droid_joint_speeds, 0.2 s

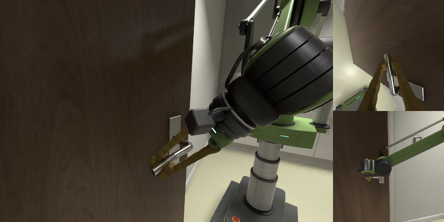R joints -2 50 115 -44 87 2, 964 -143 1007, 7 -69 -72, -1 -73 69, 11. Torso joints 248. Camera 1185 33 1195, -77 -58 -26, -60 80 1

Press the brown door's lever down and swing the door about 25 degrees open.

[-0.17, 0.05, -0.07, -0.12, 0.05, 0.48, 1.00, 0.000]
